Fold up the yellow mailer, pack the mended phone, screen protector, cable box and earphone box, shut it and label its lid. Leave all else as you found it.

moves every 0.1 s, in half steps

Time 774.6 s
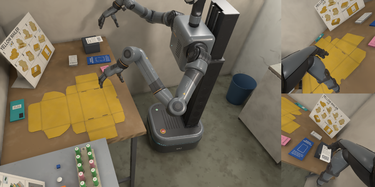C547 R454684587499600500402499483096t517487622i529606624m506607625r482607621e532690641 L470702464500600500598500518096t517513622i529394623m506393625r482393621e556700418

hold
R500494500 L500494500
R500480500e500482500 L500480500e500482500
R500464500e500464500 L500464500e500464500
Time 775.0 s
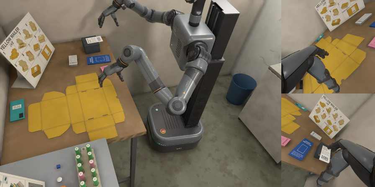C547 R454682587500600500402500483096t517487622i529606624m506607625r482607621e532689641 L470700464500600500598500518096t517513622i529394623m506393625r482393621e555698418

R502456501e500456500 L500456500e500456500
R502460501e502460501 L503460499e502460501
R500470500e502468501 L501470498e504468499
L500488500
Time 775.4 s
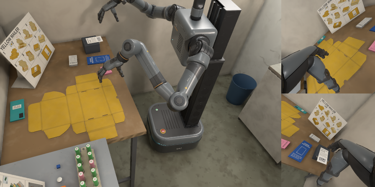C547 R454673587499600500402499483096t517487622i529606624m506607625r482607621e532680641 L470691464500600500598500518096t517513622i529394623m506393625r482393621e556690418

hold
hold
hold
hold
hold
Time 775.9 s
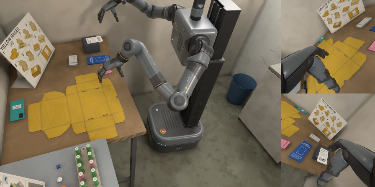C547 R454674587499600500402500483096t517487622i529606624m506607625r482607621e532680641 L470692464500600500598500518096t517513622i529394623m506393625r482393621e556690418

L499502504500508500500
L495510513499524497500
L492518525499542496500
L488524534501556498500e504496495
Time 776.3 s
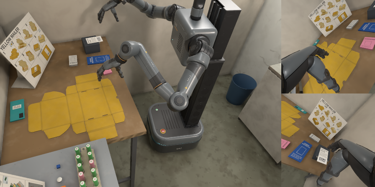C547 R454674587499600500402499483096t517487622i529606624m506607625r482607621e532680641 L469695468502600499600498495096t517513622i529394623m506393625r482393621e556690418

L487524538503564503500e506496494
L487520538506566508500e508496494
L488514536507560511500e508498496
L490508528506546513500e505500497
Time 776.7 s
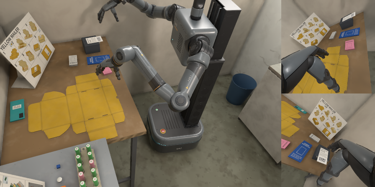C547 R454673587499600500402499483096t517487622i529606623m506607625r482607621e532680641 L466698475498600502589503455096t517513622i529394623m506393625r482393621e557688417

L494504519505530510500e505500497
L496500507504514506500
hold
hold
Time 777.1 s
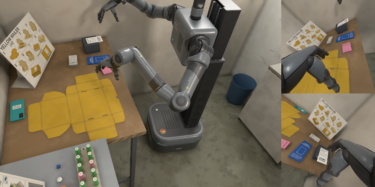C547 R454674587499600500402499483096t517487622i529606623m506607625r482607621e532680641 L465699477493600505582509443096t517513622i529394623m506393625r482393621e557688417

R501500498
R496510486500490500500
R490532461501470498500
R487560428499450497500
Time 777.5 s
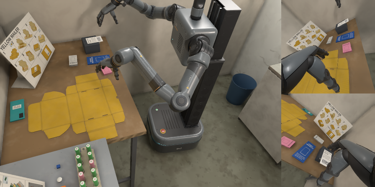C547 R453677583500600501404500472096t517487622i529606623m506607625r482607621e532681640 L465699478493600505582509443096t517513622i529394623m506393625r482393621e557689417

R487576401496434501500 L500502500
R493582384494426506500e484530471
R501578386490430509500e486526474
R505562405490444511500e489524477
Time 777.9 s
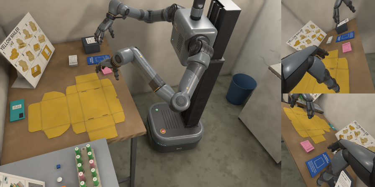C547 R451694560498600497430497429096t517487622i529606623m506607625r482607621e528687634 L465699477493600505582509443096t517513622i529394623m506393625r482393621e558689417

R506538439493464508500e494516485
R505516472494484504500
hold
R500500500
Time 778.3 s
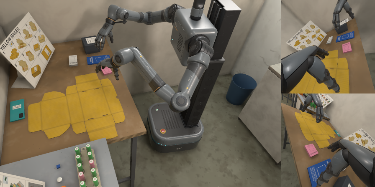C547 R452699552495600493443491418096t517487622i529606623m506607625r482607621e527689632 L465699478493600505582509443096t517513622i529394623m506393625r482393621e558689417

R500500500500500500500
hold
B506500500
B520500500
B535500501
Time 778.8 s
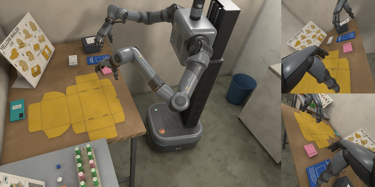C547 R450698551494600493443491418096t517487622i529606623m506607625r482607621e523689631 L463698477492600505582509443096t517513622i529394623m506393625r482393621e554689416

B546500501
B553500501
B555500501
B550500501
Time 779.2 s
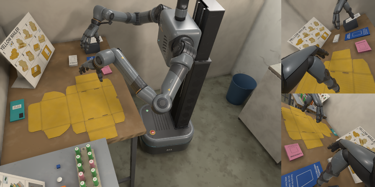C547 R427699547495600493443491418096t517487622i529606623m506607625r482607621e502689627 L440699473493600505582509443096t517513622i529394623m506393625r482393621e533689412

B540500501
B527500500
B512500501
B502500508
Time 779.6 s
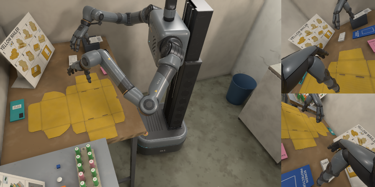C547 R414700544496600493443492418096t517487622i529606623m506607625r482607621e489689625 L427700470494600505582508443096t517513622i529394623m506393625r482393621e521689410

B499500522
R503498497 B499500540
L497502495 B500500554
L498502493 B500500564
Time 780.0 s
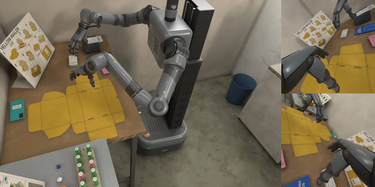C547 R413699529496600492452491413096t517487622i529606623m506607625r482607621e479689617 L434699457493600504587509452096t517513622i529394623m506393625r482393621e533689407

R501498496 B500500569
L504498499 B500500571
R500498500 B500500568
B500500561
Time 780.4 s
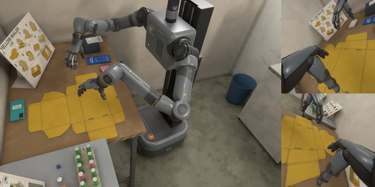C547 R416699498497600492471491405096t517487622i529606623m506607625r482607621e462689598 L452699432492600503595509471096t517513622i529394623m506393625r482393621e558689404

B500500551
L499500502 B500500537
R501498504 L499498504 B500500521
hold
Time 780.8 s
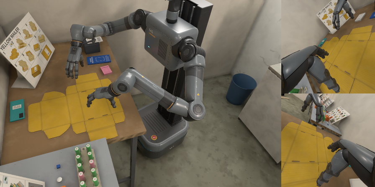C547 R420699481498600492483492402096t517487622i529606623m506607625r482607621e454689585 L463699420491600502598509483096t517513622i529394623m506393625r482393621e573689404

R498500506 L496500505
hold
L500500500
hold
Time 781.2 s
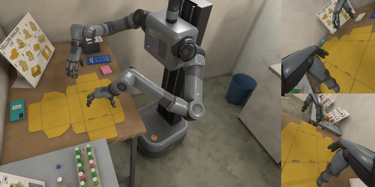C547 R420699482498600491483491402096t517487622i529606623m506607625r482607621e454689586 L463699420492600502598509483096t517513622i529394623m506393625r482393621e572689404

hold
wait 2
Rt511507502i501505498m500502500
Rt543532500i501512494m500510498r499505498
Rt559562484i503526484m500526492r499514495
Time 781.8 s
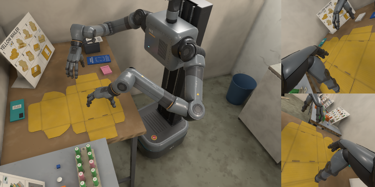C547 R420699482498600491483491402096t534497624i530611622m506611624r482608621e454689586 L463699420491600502598509483096t517513622i529394623m506393625r482393621e572689404

Rt544584463i504532475m500537483r497527485
Rt501585453i503524480m500531481r497529481
Rt480557467i501510490m500516488r498520485
Rt484523487i500504496m500507493r499507494
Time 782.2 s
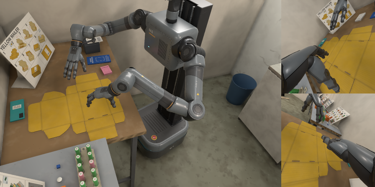C547 R420699482499600491483491402032t570595577i533639601m506649605r479640602e454689586 L463699420491600502598509483096t517513622i529394623m506393625r482393621e572689404

Rt492504500m500498501
Rt495494509i499493506m500466520r502480514
Rt489488515i498480516m500412512r507430516
Rt481483516i497473518m500398468r508402481
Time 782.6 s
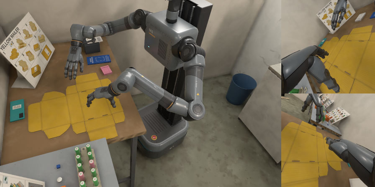C547 R420699482498600491483491402008t559594584i532629610m506608625r481612618e454689586 L463699420491600502598509483096t517513622i529394623m506393625r482393621e572689404

Rt478484510i498481510m500432440r506423447
Rt484491504i499492503r502468447
Rt493495501i500499499m500499481r500496474
Rt497497502i500503498m500500495r500500493
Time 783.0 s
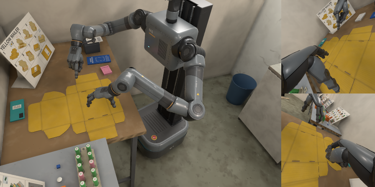C547 R420699482498600491483491402000t537579594i529607623m506540566r487537564e454689586 L463699420491600502598509483096t517513622i529394623m506393625r482393621e572689404

Rt499499500i500503498r500501495
Rt498499501i500504497 Lm500504500
Rt499499499i500504497 Lm500524498r501516502
Ri500504497 Lm500550481r504543493
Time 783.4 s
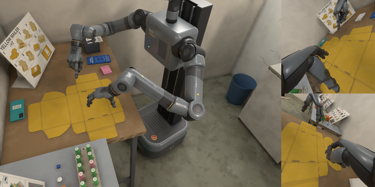C547 R420699482498600491483491402000t536577595i529606623m506540564r487538560e454689586 L463699420491600502598509483096t517513622i529394623m506402625r482397622e572689404

Rt500500499 Li500501500m500554457r505561466
Ri500504497 Lm500533458r503546449
Ri500504497 Lm500512475r501521459
Ri500504497
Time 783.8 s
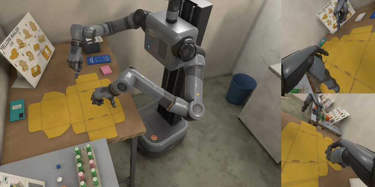C547 R420699482498600491483491402000t535577594i529606623m506540564r487538559e454689586 L463699420491600502598509483072t517513622i529395624m506454582r487459580e572689404

Ri500504497 Lm500502495r500501493
R497502501i500504497 L498500499r500500495
R469524504496494501500i500504497 L480514483500490494500m500500497
R431554510491486501500i500504497 L459530465500480487500
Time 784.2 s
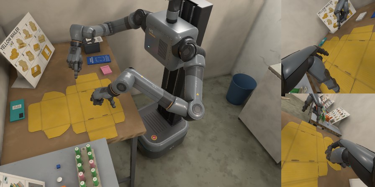C547 R418701482498600490485490402000t535577594i529607623m506540564r487538559e454690586 L462700419493600502599507486071t517513622i529395624m506456575r487460567e571689404

R409572513487480500500i500504498 L441538455501474485500
R404576514487480500500 L431540453501472485500
R413576513487482500500 L431538453499472485500
R425582510489482502500 L433538454499472485500
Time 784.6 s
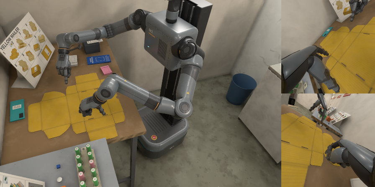C547 R398717485501598481499481402000t535577594i529607623m506540564r487538559e454692581 L448708409505600502600495505071t517513622i529395624m506456575r487460566e556687406

R447584505490484503500 L436544457499470485500
R472582503493488502500 L441554463499472485500
R489566502496494501500 L460564476499478489500
R497546501 L480568491500486494500
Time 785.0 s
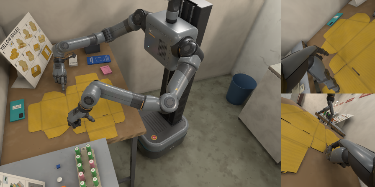C547 R390733485503597476508476403000t535577594i529607623m506540564r487538559e454696574 L437718402515599505596484523071t517513622i529395623m506456575r487460566e541685411

R502522501i500504497 L494558498499492497500
R504516501i500502498 L501544498
R503514499i500501498 L498528499
Ri500500498
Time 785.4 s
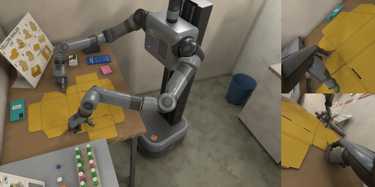C547 R390736486502596474508474404000t535577594i530612621m506540564r487538559e455696574 L436728402516599505595483528070t517513622i529396624m506456575r487460566e540687413

Ri499494500 Li500499500
Ri500498499
Ri500498499 Li500498499
R510504489i500495501 L501506511
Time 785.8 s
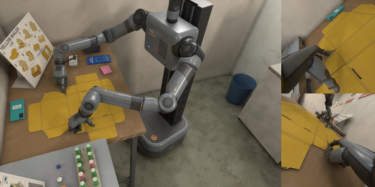C547 R390736485502597474508474404000t535577594i530613618m506540564r487538559e455697574 L436729402515599505595484528070t517513622i529396624m506456575r487460566e541688413

R520496477 L499502527
R520496477i500497501 L498500531i500499500
R511500487i500498501 L500500519
R502500494i500498501 L502502511i500501500
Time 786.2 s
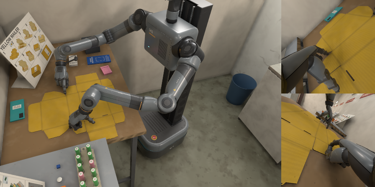C547 R393735481502597475508475404000t535577594i529609619m506540564r487538559e455697573 L436728407516599505594483528072t517513622i529393623m506456575r487460566e540689414

R494500498 L508502509i500503500
R486502497i500499502 L514502513i500504501
R480502497i500498502 L520502517i499505502
R478502497i500498502 L523502520i499507502
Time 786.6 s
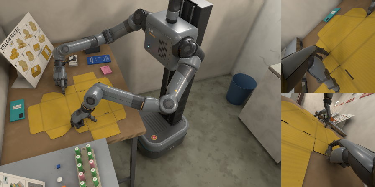C547 R391735481502597475508475404000t535577594i529609620m506540564r487538559e454696571 L438728409516599505594483528071t517513622i529395623m506456575r487460566e543690414

R478502497 L522502522i499508502
R482502498i500498501 L519504519i499507502
R488504498i500499501 L514504513i499507502
L508504507i499507502
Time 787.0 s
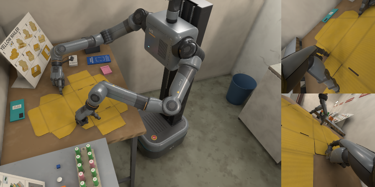C547 R387735481503597475508475404000t535577594i529609621m506540564r487538559e452695568 L442728413516599505595484528069t517513622i528400625m506456575r487460566e547692413

Ri500499501
R498504499
Ri500499500
R500502500502500501500i500499500 L501502503t500499501i499506502
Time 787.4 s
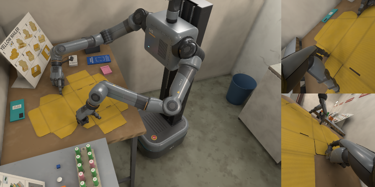C547 R387735481502597475508475404000t535577594i530610621m506540564r487538559e452695568 L443728414516599505595484528067t517513622i528403626m506456575r487460566e547692413

R509480503504492499500 L505472510t500493502i500499500
R522454510506482496500 L510436520t500488502i500497499e496478486
R543454517506476494500 L515434549500498500500t500486501i501494498
R563476526507474492500 L522464579501494503500
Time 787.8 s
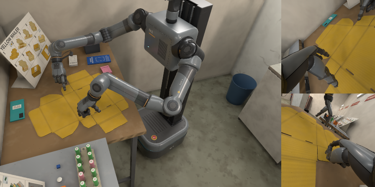C547 R394728483508598480521478405000t535577594i529610621m506540564r487538559e451692570 L445718421516599505594484529054t517499625i528400625m506456575r487460566e547690411

R575494528507474492500 L523488592502486507500
R575500528507474492500 L525500589502476511500t500497495
R578500526507474492500 L527504587501470515500t500492489
R578498524507472492500 L529504588501468515500t500489488i500503501
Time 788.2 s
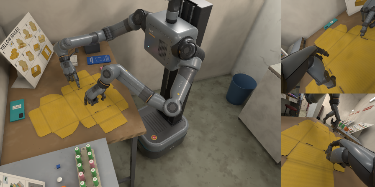C547 R411728489517598487538482409000t535577594i529610621m506540564r487538559e454694577 L451717441505600508588492547046t517490617i529399625m506456575r487460566e550698416

R578500524507472492500 L529504590503468516500t500489498i499514502m500500498r500500499
R576504524506474489500 L527508589503468516500t500503501i500505500m500500499r500500501
R564520522505482491500 L525512589502468513500t500501495i500506499m500500501r500500501
R549534517503490497500 L522514590502468513500t500503495i500506492m500500501
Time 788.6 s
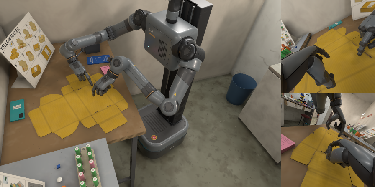C547 R426731494523597495551483416000t535577594i529610621m506540564r487538559e457696581 L456719460491599509574501567038t517487612i528409625m506456575r487460567e550706425

R530538510501496498500 L520516589501470515500t500499494i499510489e483528549
R511534504 L518518589501470515500t500499498i500511487e480524552
R502524501 L517520588503468516500t500491497i499509501m500500498r500500498e479524561
Ri500498501 L517522586503468516500t500499499i500498502m500501500r500499500e479526567
